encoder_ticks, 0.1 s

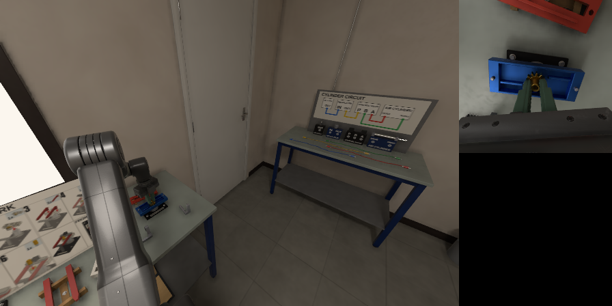R joints 13 54 66 0 60 -31, 638 -198 66, 0 0 -100, 31 -95 0, 13. Torso joints 445. Base. Camera -103 -64 713, 62 -61 -49, -70 -72 0
2194,2667,2798,2049,2727,1694,13,445,0,0,2048

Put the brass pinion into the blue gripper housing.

2193,2668,2798,2049,2726,1694,40,445,0,0,2048
